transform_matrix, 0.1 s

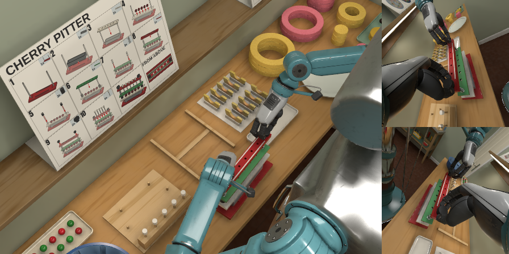R 337 -189 181, 0 -1 -100, 14 99 -1, 21, tips 15 28 124, 25 64 125, 6 65 126. L 326 14 180, 1 1 -100, -48 88 0, 22, tips 15 -27 124, 24 -64 126, 7 -64 125. Base. Camera -44 588 1383, 38 -44 -82, -76 -65 0
right matrix: -0.990 0.142 0.001 0.337 0.142 0.990 -0.006 -0.189 -0.002 -0.006 -1.000 0.181; gripper: 0.021; thumb: 0.015 0.028 0.124; index: 0.025 0.064 0.125; middle: 0.006 0.065 0.126
left matrix: -0.875 -0.484 0.006 0.326 -0.484 0.875 0.006 0.014 -0.008 0.003 -1.000 0.180; gripper: 0.022; thumb: 0.015 -0.027 0.124; index: 0.024 -0.064 0.126; middle: 0.007 -0.064 0.125
base: 0.000 0.000 0.000

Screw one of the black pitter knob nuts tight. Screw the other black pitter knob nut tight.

right matrix: -0.833 0.554 0.002 0.336 0.554 0.833 0.006 -0.188 0.002 0.005 -1.000 0.181; gripper: 0.007; thumb: 0.017 0.047 0.118; index: 0.023 0.055 0.122; middle: 0.006 0.055 0.122
left matrix: -0.999 -0.034 0.000 0.326 -0.034 0.999 -0.001 0.015 0.000 -0.001 -1.000 0.180; gripper: 0.007; thumb: 0.017 -0.044 0.119; index: 0.022 -0.052 0.122; middle: 0.006 -0.056 0.122
